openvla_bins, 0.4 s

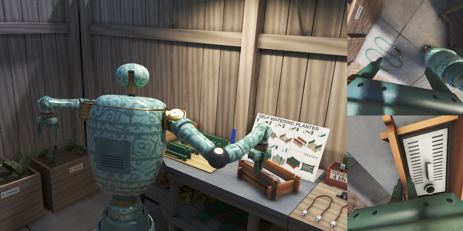R 419 278 1603, -3 96 29, 88 -11 46, 11. L -756 129 1950, -3 96 29, 96 10 -25, 110. Base. Camera 813, 3 -96 -29

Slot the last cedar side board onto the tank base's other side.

128 134 130 128 128 128 0 128 128 128 128 128 128 255 128 128 128
